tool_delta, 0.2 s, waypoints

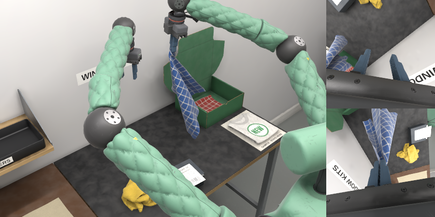R 31 695 1367, -11 99 2, 49 7 -87, 2. L -154 772 1285, 1 100 4, -96 0 29, 45. Base. Camera 1223, -1 59 81, 100 2 0

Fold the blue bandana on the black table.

R499500490503503493501 L516506512501487506500 B500500500
